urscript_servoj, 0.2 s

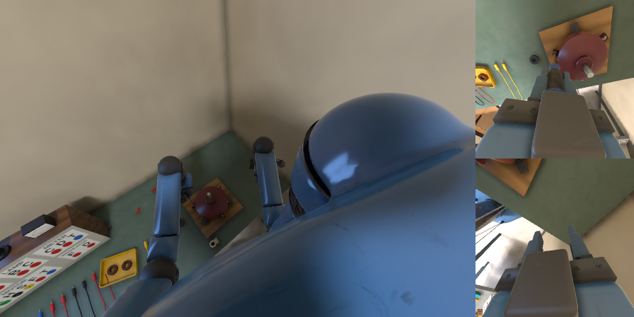R joints 31 -4 117 0 -112 -80, 351 -379 200, 0 0 -100, 75 -66 0, 52. L joints -35 22 84 0 -106 9, 479 -64 211, 0 0 -100, -43 -90 0, 30. Torso joints 817. Base. Camera 85 -45 951, 44 -35 -83, -62 -78 0
servoj([0.5441, -0.0779, 2.0398, 0.0015, -1.9600, -1.3991]) # right
rq_move(113) # right
servoj([-0.6125, 0.3903, 1.4676, -0.0025, -1.8543, 0.1626]) # left
rq_move(174) # left
set_torso([0.817])
set_base([0.000, 0.000, 0.0000])

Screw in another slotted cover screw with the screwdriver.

servoj([0.5440, -0.0768, 2.0387, 0.0015, -1.9603, -1.3991]) # right
servoj([-0.6116, 0.3893, 1.4624, -0.0002, -1.8475, -0.3697]) # left
rq_move(200) # left
set_base([0.000, 0.000, -0.0001])
